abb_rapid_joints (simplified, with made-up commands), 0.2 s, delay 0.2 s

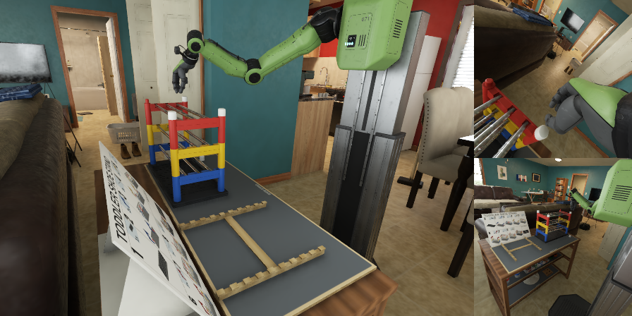R joints 36 43 78 -104 65, 522 -565 340, 1 0 -100, 5 -100 0, 19, tips 20 38 121, 21 72 125, 4 72 125, -10 41 66. Torso joints 829. Base. Camera 1041 479 441, -59 -73 -34, -78 62 3
MoveAbsJ [36.4,42.5,77.8,-104.2,64.6], v10, fine, tool0;
g_MoveTo 19.0;
Set_thumb [19.9,38.3,120.6];
Set_index [21.3,72.2,125.4];
Set_middle [4.1,72.5,125.1];
Set_ring [-9.9,40.5,66.2];
Set_torso [828.6];
Set_base [0.0,0.0,0.0];

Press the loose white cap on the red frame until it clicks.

MoveAbsJ [29.2,43.6,84.2,-104.1,65.4], v300, fine, tool0;
g_MoveTo 19.7;
Set_thumb [20.2,37.2,121.4];
Set_index [21.2,72.5,125.4];
Set_middle [4.2,72.3,125.1];
Set_ring [-9.9,40.4,65.7];
Set_base [0.1,0.0,0.0];
